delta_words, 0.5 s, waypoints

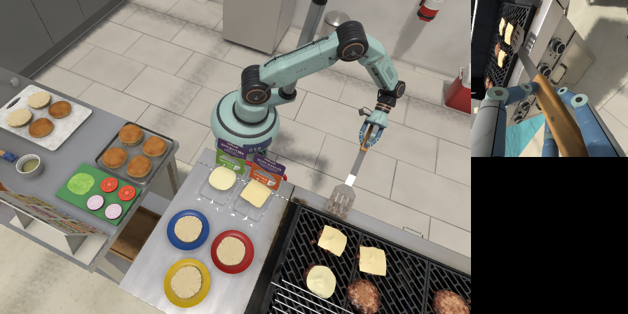R 609 1024 740, -33 65 -68, 29 76 59, 13, tips 0 -28 145, 4 7 146, -5 6 146. Base. Camera 1121, 5 84 54, 100 -5 0

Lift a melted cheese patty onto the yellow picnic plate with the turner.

R up 1 tipaway 0 open 31t500513496i461481458m541478452 B500500500
